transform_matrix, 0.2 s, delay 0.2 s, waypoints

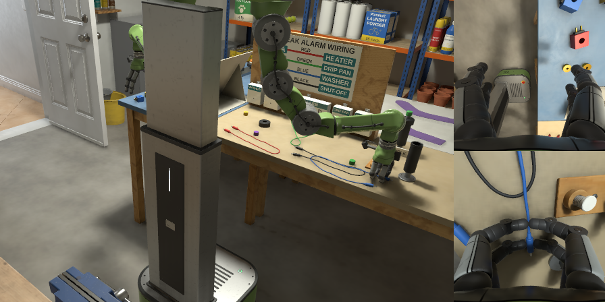R 394 -563 -1, 14 -1 -99, 99 -3 14, 0, tips 18 -8 131, 18 7 131, -18 13 131, -18 -13 130. L 235 588 129, 0 0 -100, 100 -6 0, 126, tips 18 74 147, 18 -74 147, -18 -74 147, -18 74 147. Base. Camera -1008 -825 746, 73 51 -46, 60 -80 5
right matrix: 0.029 0.989 0.143 0.394 1.000 -0.029 -0.006 -0.563 -0.001 0.143 -0.990 -0.001; gripper: 0.000; thumb: 0.018 -0.008 0.131; index: 0.018 0.007 0.131; middle: -0.018 0.013 0.131; ring: -0.018 -0.013 0.130
left matrix: 0.065 0.998 0.000 0.235 0.998 -0.065 0.003 0.588 0.003 0.000 -1.000 0.129; gripper: 0.126; thumb: 0.018 0.074 0.147; index: 0.018 -0.074 0.147; middle: -0.018 -0.074 0.147; ring: -0.018 0.074 0.147
base: 0.000 0.000 0.000

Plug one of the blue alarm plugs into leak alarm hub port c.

right matrix: 0.028 0.991 0.134 0.394 1.000 -0.029 -0.001 -0.563 0.003 0.134 -0.991 -0.002; thumb: 0.018 0.002 0.124; index: 0.018 -0.009 0.120; middle: -0.018 -0.002 0.121; ring: -0.018 0.002 0.122
left matrix: 0.076 0.997 0.000 0.235 0.997 -0.076 0.001 0.589 0.001 0.000 -1.000 0.130
